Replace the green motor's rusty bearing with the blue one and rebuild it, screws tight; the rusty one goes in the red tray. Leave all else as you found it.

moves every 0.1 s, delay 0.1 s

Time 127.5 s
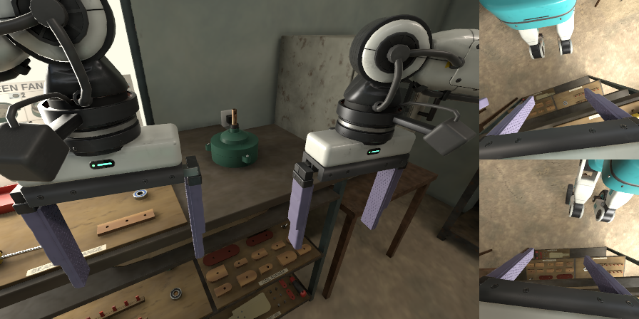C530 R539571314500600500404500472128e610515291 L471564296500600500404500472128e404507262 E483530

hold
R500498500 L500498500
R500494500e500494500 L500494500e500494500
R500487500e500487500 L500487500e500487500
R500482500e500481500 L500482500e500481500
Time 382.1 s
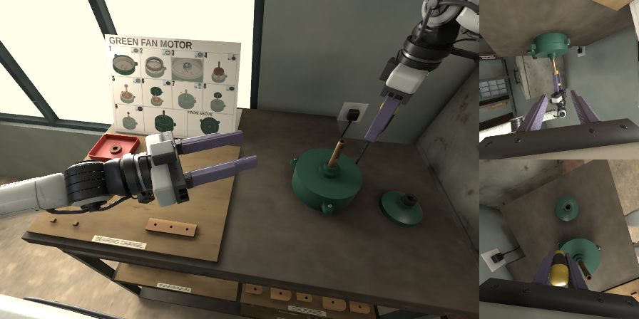C549 R581590349499600500438500421029e599517276 L506576324594506535465500594060e375562269 E512549

R500500500500442499500
R500500500500441500500
R500500500500441500500
R500499500500441500500
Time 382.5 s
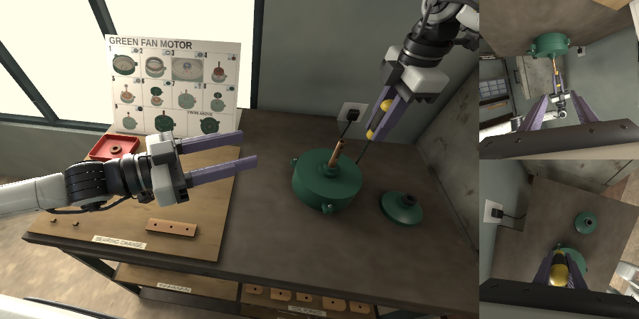C549 R581590348500600500518500402029e600519276 L506576324594506535465500594060e375562269 E512549

R500500500500441500500
R500500500500440500500
R500500500501440500500
R500499500500441500500
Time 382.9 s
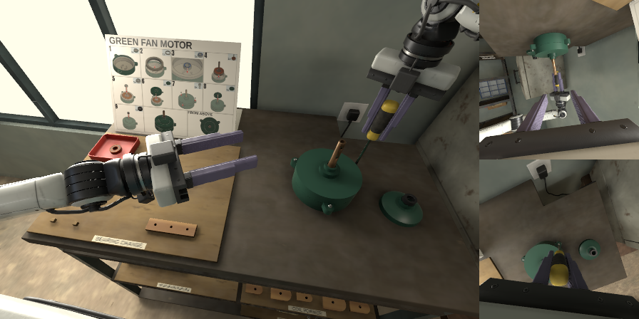C549 R581590348500600500582500443029e600521276 L506576324594506535465500594060e375562269 E512549

R501500500500441500500e501500499
R500500500500441500500
R500500500500441500500
R500500500500440500500
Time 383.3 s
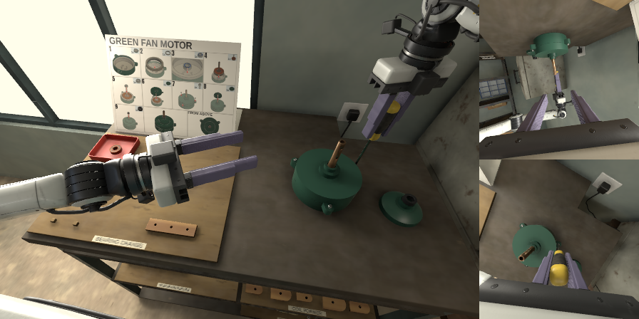C549 R581590348500600500596500528029e601521276 L506576324594506535465500594060e375562269 E512549

R500500501500440500500
R500499500500441500500
R500499500500441500500
R500500500500441500500
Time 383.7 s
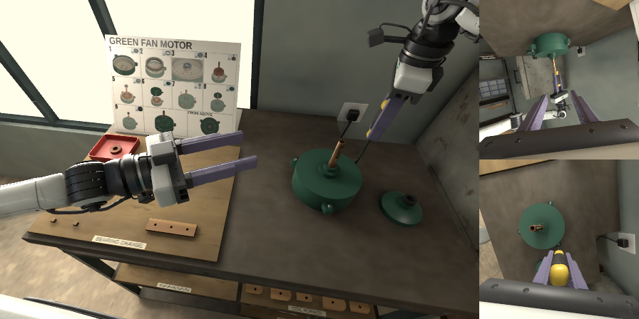C549 R581590349500600501538500593029e601523276 L506576324594506535465500594060e375562269 E512549

R500501500500441499500
R500500500500440499500
R500499500500440500500e500500500
R500500500500445500500
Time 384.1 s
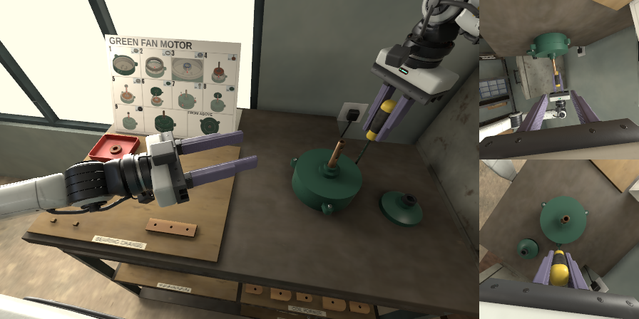C549 R581590349500600501451499587029e601524276 L506576324594506535465500594060e375562269 E512549

R500503500500466500500
R500507500500492500500
R500505500500523500500
R499503500500547500500
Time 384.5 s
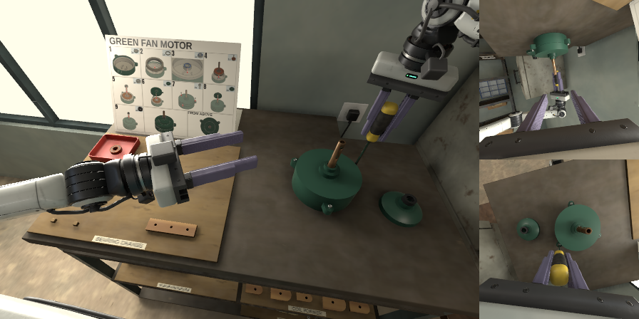C549 R581591349500600501418499557029e602525276 L506576324594506535465500594060e375562270 E512549

R499502500500557500500
R500502500500559500500
R500502500500559501500e500496499
R500502500500559501500
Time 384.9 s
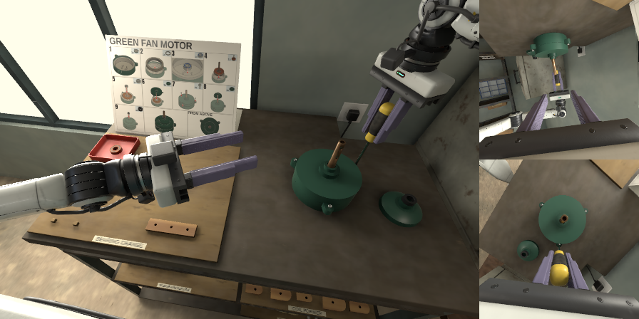C549 R581592349501600501477500597029e601525276 L506576324594506535465500594060e375562270 E512549

R500502500500560501500
R500502500500560500500
R500502500500559500500
R500502500501559500500
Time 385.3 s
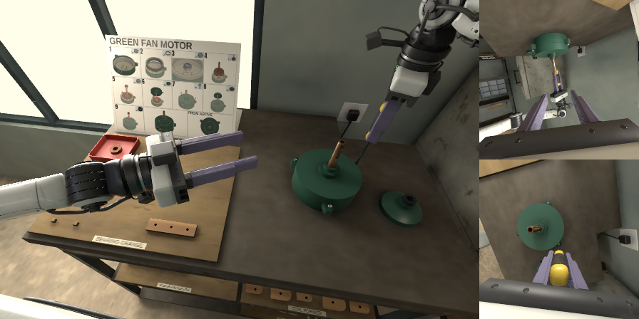C549 R581592349501600500562500579029e601523276 L506576324594506535465500594060e375562270 E512549

R500502500501560500500
R500502501500560501500
R500502501500559501500e499495499
R500502500500559500500
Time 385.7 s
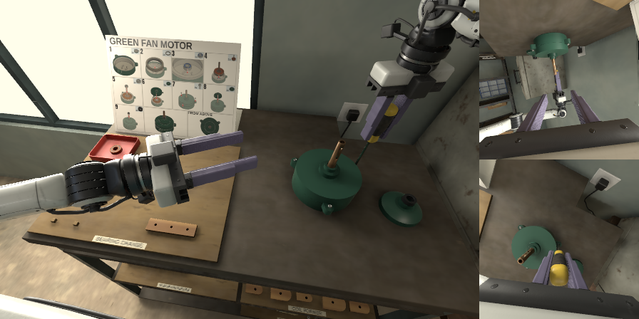C549 R581592349500600500600500501029e600523276 L506576324594506535465500594060e375562270 E512549

R499502500501559500500
R500502501500560500500
R500502501500560500500
R500502501500559500500
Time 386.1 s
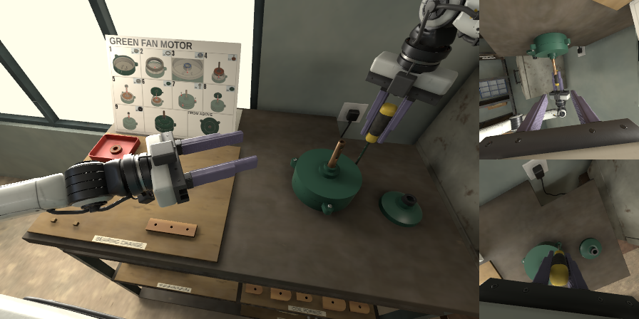C549 R581592349500600499555500416029e600521276 L506576324594506535465500594060e375562270 E512549

R500502500501559500500
R500502500500560500500
R500502501500560500500
R500502501500555500500
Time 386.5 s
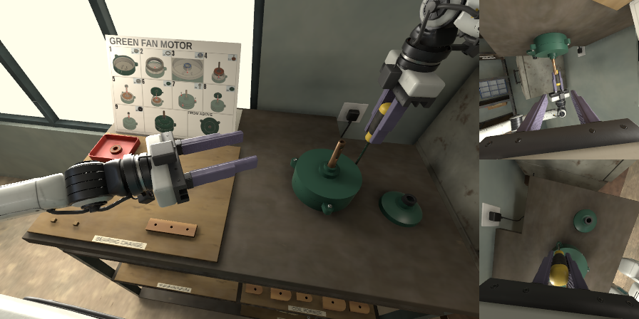C549 R581592349500600500480500402029e600520276 L506576324594506535465500594060e375562270 E512549

R500502500500534500500
R500502500500512500500
R500502500500502500500
hold
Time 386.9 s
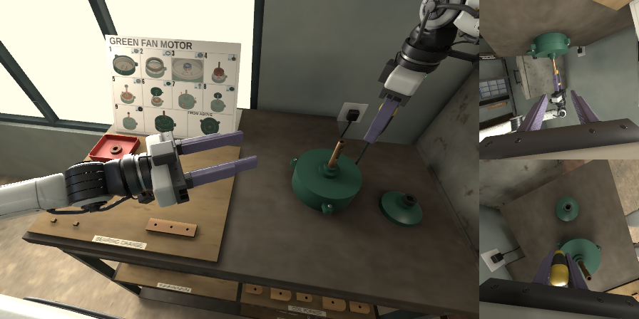C549 R581592349500600500433500426029e600519276 L506576324594506535465500594060e375562270 E512549

R500501500
R500498500
R500494500500496500500
R500494500500475500500e499497500
R501497500500452500500e499498500
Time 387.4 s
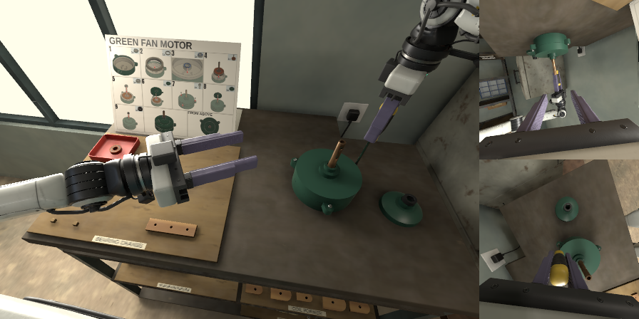C549 R581591348500600500434500425029e600518276 L506576324594506535465500594060e375562269 E512549

R501500500500442500500
R500500501500441500500
R500500500500441500500
R499499500501441500500
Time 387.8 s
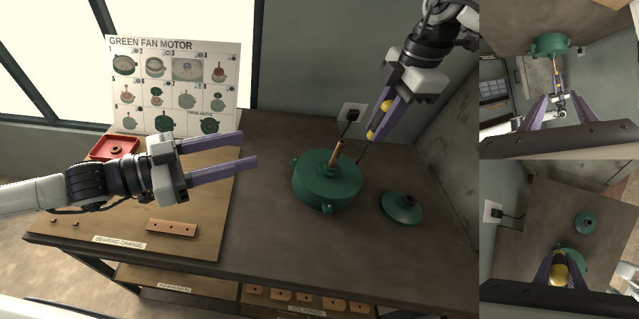C549 R581590349500600500507500400029e600519276 L506576324594506535465500594060e375562269 E512549

R500500500501441500500
R500500500500441500500
R501500500500441499500
R500499500500440500500
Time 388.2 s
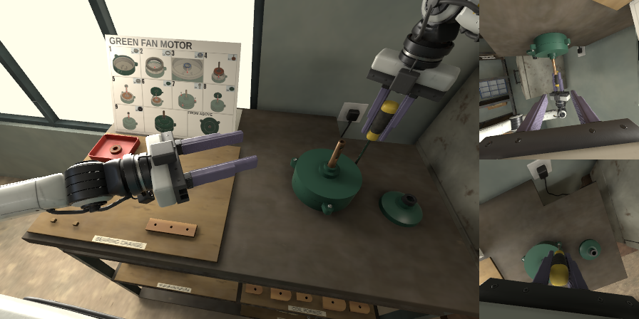C549 R581590349500600500582500443029e600521276 L506576324594506535465500594060e375562270 E512549

R500500500500440500500
R500500500500441500500
R500500500500441500500
R500499500500441500500
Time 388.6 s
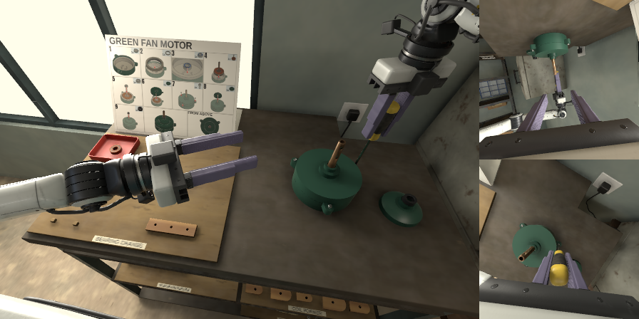C549 R581590348500600500596500528029e601522276 L506576324594506535465500594060e375562269 E512549

R500500500500441500500e500499500
R500500500500440500500
R500499500500440500500
R500500500500441500500
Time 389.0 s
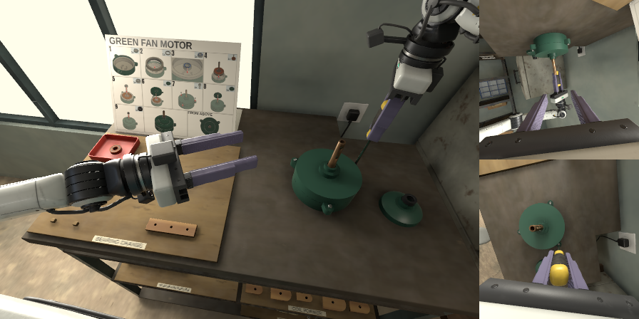C549 R581590349500600501538499593029e601523276 L506576324594506535465500594060e375562269 E512549

R500500500500441500500
R500500500500441499500
R500500500500440500500
R499500500500444500500
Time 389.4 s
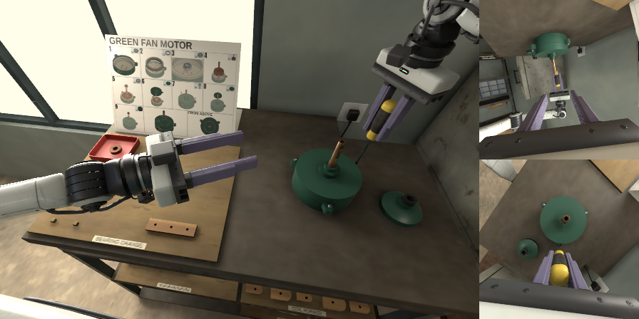C549 R581590349500600501452499588029e601524276 L506576324594506535465500594060e375562269 E512549

R500504500500466500500
R500507500500491499500
R500506500500520500500
R500503500500541500500
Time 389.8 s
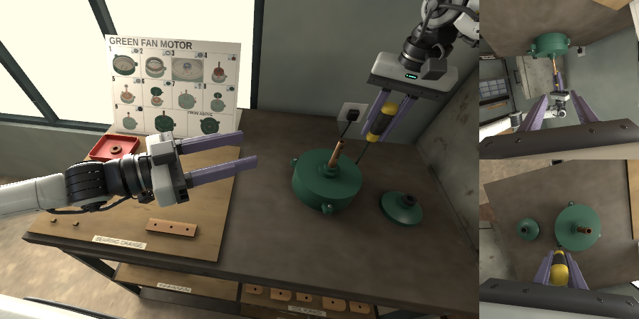C549 R581591349500600501415500552029e601525276 L506576324594506535465500594060e375562270 E512549

R500503500500551500500
R500502500500553500500e500497499
R500502500500553501500
R500502500500552501500
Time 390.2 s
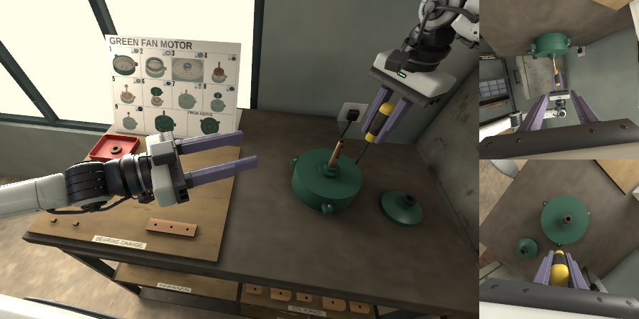C549 R581592349501600501477500597029e601525276 L506576324594506535465500594060e375562270 E512549

R500502500500552500500
R499502500500553500500
R500502500500553500500
R500502500501553501500e501495499
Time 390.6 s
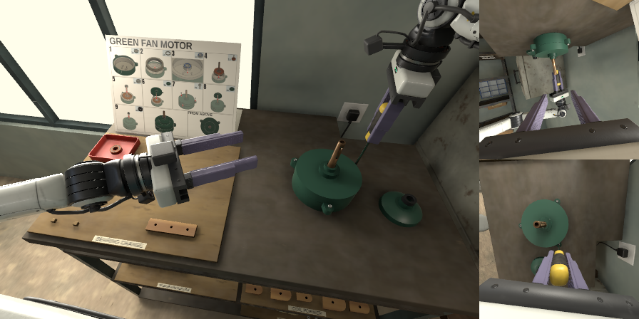C549 R581592349501600500543500590029e601524276 L506576324594506535465500594060e375562270 E512549

R500502500501553501500
R500502501500554500500
R500502501500554500500
R500502500501550500500
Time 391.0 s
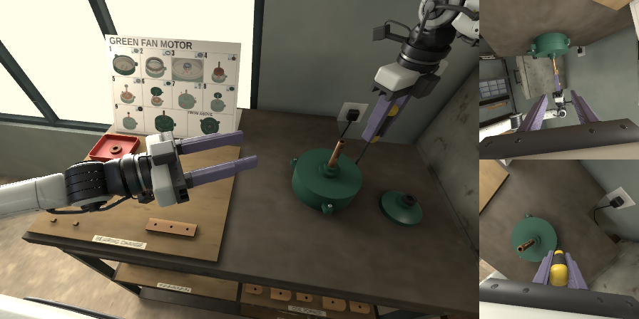C549 R581592349501600500594500534029e600523277 L506576325594506535465500594060e375562270 E512549

R500502500501532500500
hold
R500502501500505501500
hold
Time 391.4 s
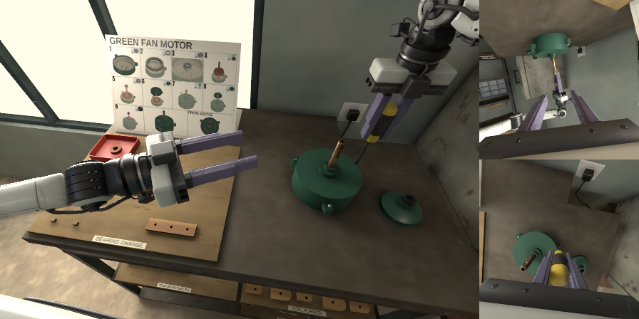C549 R581592348501600500599499489029e600522276 L506576324594506535465500594060e375562270 E512549

hold
R500501501501497500500
R500500501501494500500
R500496501500495500500
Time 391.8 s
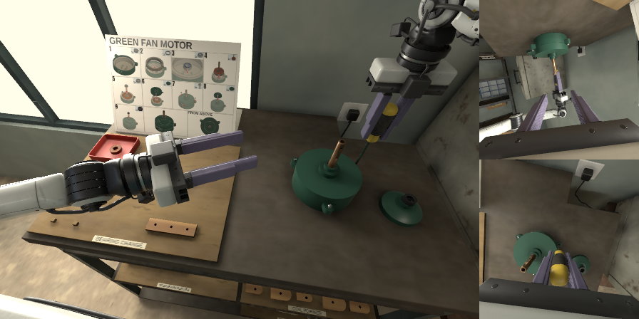C549 R581592348501600500599499490029e600522276 L506576324594506535465500594060e375562270 E512549

R500491501500496500500
R500488500501491500500
R500488499501481500500
R500485497500468500500
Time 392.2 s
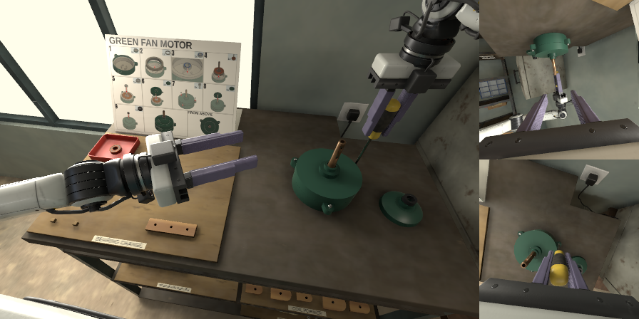C549 R581589349501600500600499500029e600521276 L506576324594506535465500594060e375562269 E512549

R499481494499456500500
R498486487500451500500
R496494479500449500500
R494498475499449500500
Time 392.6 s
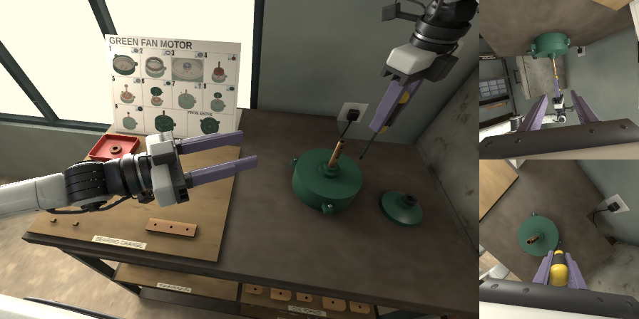C549 R581582345501600501583499556029e603519273 L506576324594506534465500594060e375562269 E512549

R492499475499449500500e516497486
R489500476499449500500
R487500476499449500500
R485500476499449500500
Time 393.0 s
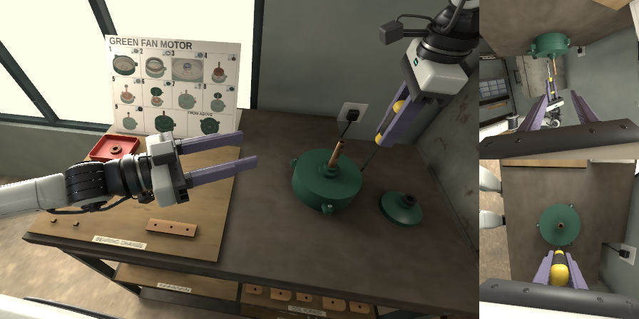C549 R577582335501600501519499598029e611518267 L506576324594506534465500594060e375562270 E512549

R483500478499449500500
R482500480499449500500
R481500481499449500500
R479500483500449500500e500500500
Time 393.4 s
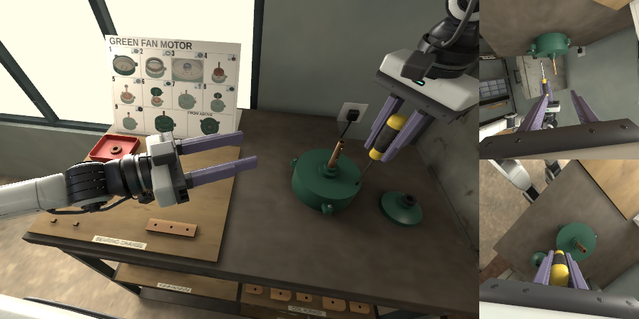C549 R570582325500600501445499584029e614520264 L506576324594506534465500594060e375562270 E512549

R477500485500449500500e497500503
R477501488499449500500e495501505
R479504490499449500500e494504507
R485509494500452500500e497507505
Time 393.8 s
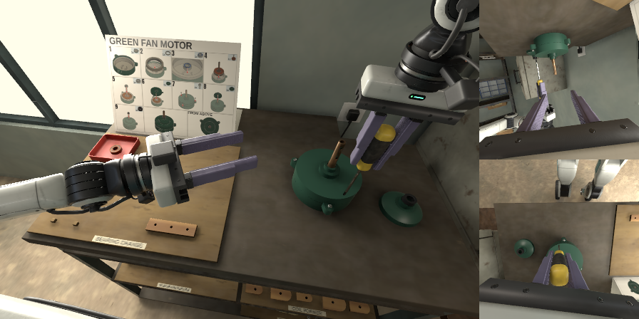C549 R560582319500600501402500522029e613520265 L506576324594506535465500594060e375562270 E512549

R492514497500458500500e499508503
R497514499500468500500
R499511499500479500500
R500505500500490500500
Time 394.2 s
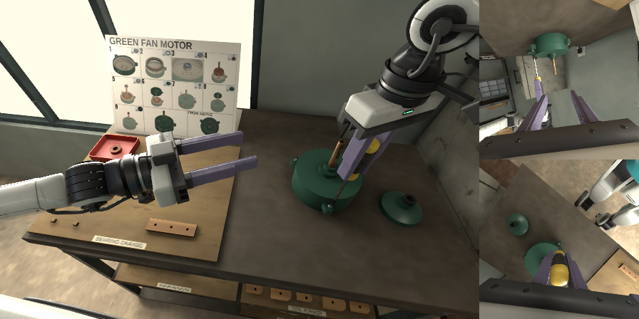C549 R556587317499600500408500461029e612523267 L506576324594506535465500594060e375562269 E512549

R501502500500497500500
hold
hold
R500499500
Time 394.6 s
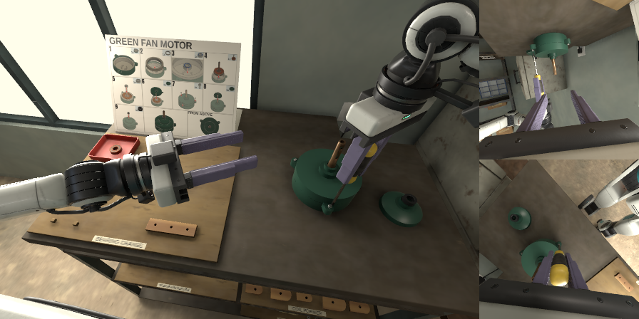C549 R556589317499600500412500452029e612524267 L506576324594506535465500594060e375562270 E512549

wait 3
R499502501
R498504501
R499506501
R500507500500504500500
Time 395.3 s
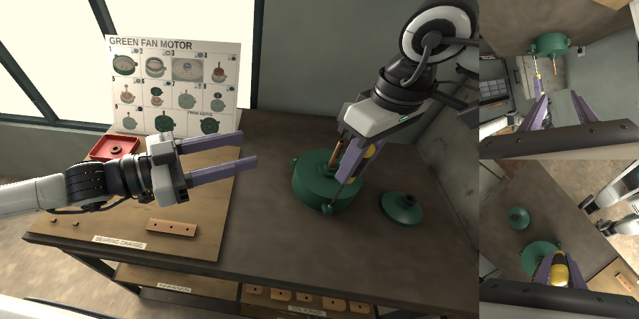C549 R555590317499600500412500452029e612524267 L506576324594506535465500594060e375562269 E512549

R500505500500524500500
R500502500500547500500
R500502500500558500500
R500502500500559500500e499495500
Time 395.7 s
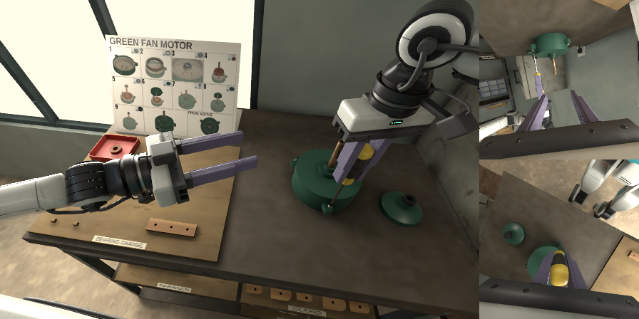C549 R555591318500600501400500497029e612525268 L506576324594506535465500594060e375562270 E512549

R500502500500559500500
R500502500500560500500
R500502500500560500500
R500502500500560501500e500495499
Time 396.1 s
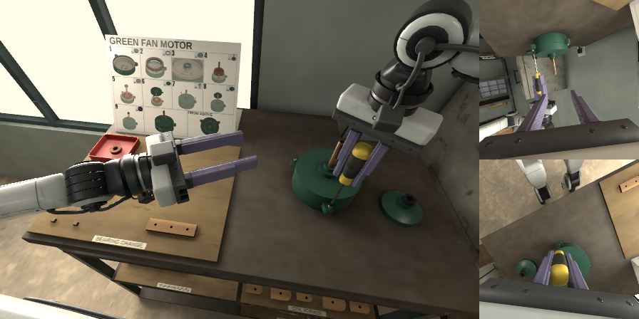C549 R555591318501600501435500576029e612523268 L506576324594506535465500594060e375562270 E512549

R500502500500560501500
R500502500500560500500
R500502500500560500500
R500502500500560500500e500496499
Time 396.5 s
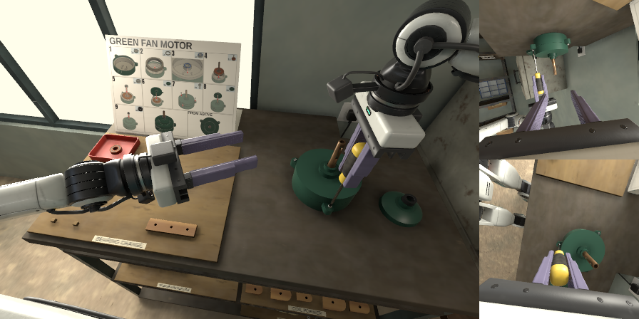C549 R556591318501600500529500596029e611521268 L506576324594506535465500594060e375562270 E512549

R500502500500560500500
R499502500501560500500
R499502500501560500500e499493499
R500502500501560500500
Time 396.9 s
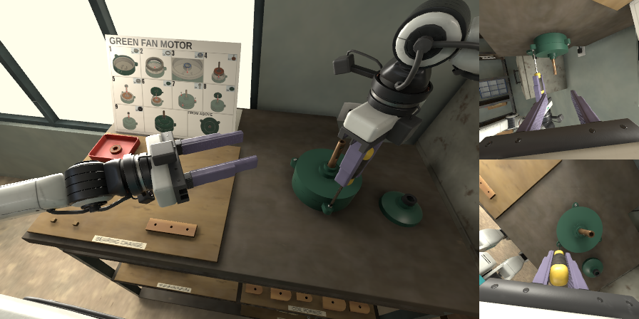C549 R556591317501600499588500548029e611520268 L506576324594506535465500594060e375562270 E512549

R500502500500560501500
R500502500500560501500
R499502500500560500500
R499502500500560500500e498492499
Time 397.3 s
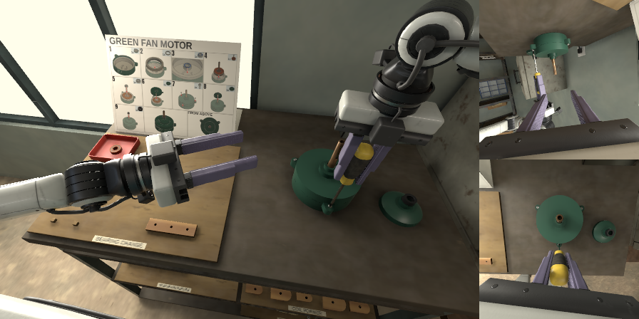C549 R556591317500600499592500461029e611517267 L506576324594506535465500594060e375562270 E512549

R499502500500560500500
R500502501500560500500
R500502501500560500500
R500502500501556500500
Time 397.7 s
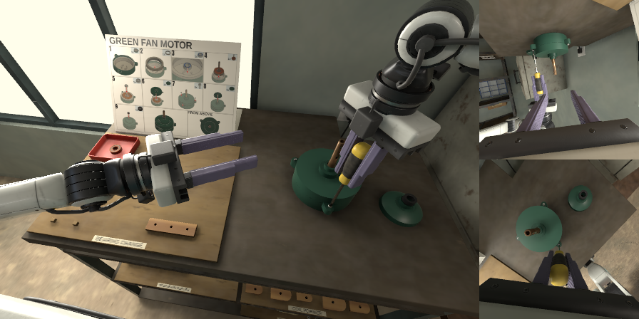C549 R555591317499600499527499404029e610514267 L506576324594506535465500594060e375562270 E512549

R500502500501535500500
R500502501500513500500
R500502501
hold
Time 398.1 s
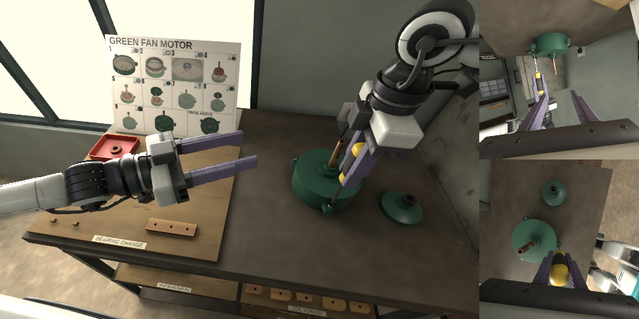C549 R555591317499600500485499401029e610513266 L506576324594506535465500594060e375562270 E512549

hold
R500498500
R500495500501496500500
R500494500500475500500
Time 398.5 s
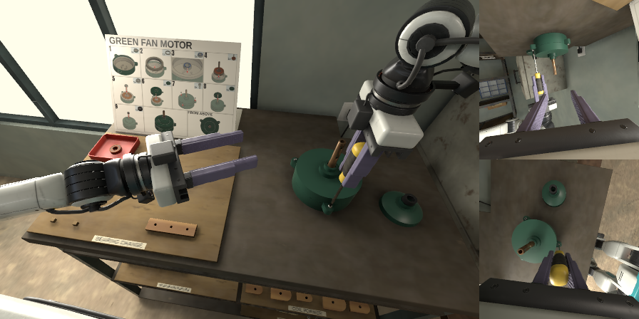C549 R555590317499600500485500401029e610512266 L506576324594506535465500594060e375562269 E512549

R500497499500453500500e501502500
R500500500500443500500
R500500500500441500500
R500500500500441500500
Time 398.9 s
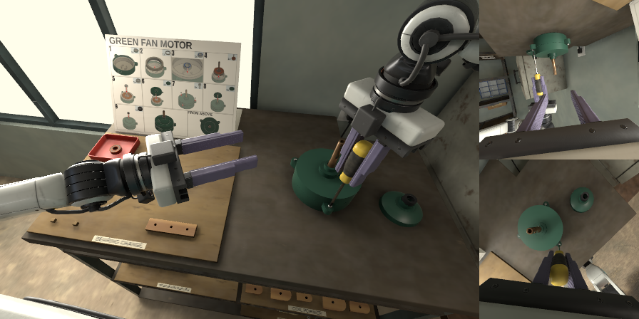C549 R555589317500600500552500414029e610514266 L506576324594506535465500594060e375562270 E512549

R500500500500441500500
R500500500500441500500e502505500
R500500500500441500500
R500499500500440500500
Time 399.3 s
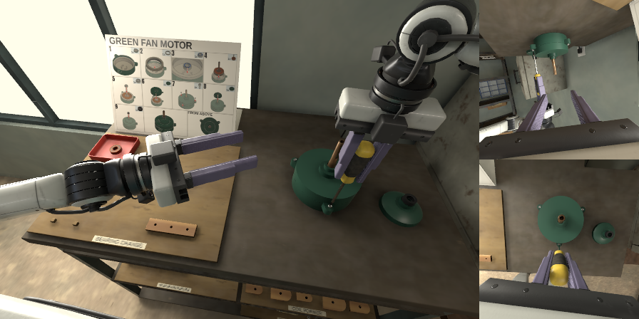C549 R555590317500600499599500486029e610517267 L506576324594506535465500594060e375562269 E512549

R500500500500440500500
R500500500500441500500e501503500
R500500500500441500500
R500499500500440500500
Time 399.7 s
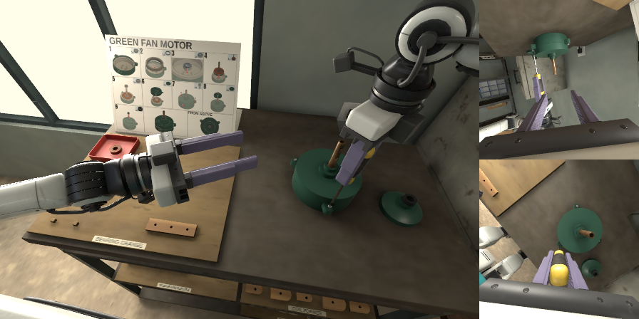C549 R555590317501600500573500569029e611519267 L506576324594506535465500594060e375562269 E512549

R500500500500440500500
R500500500500441500500
R500500500500441500500e500501500
R500500500499441500500
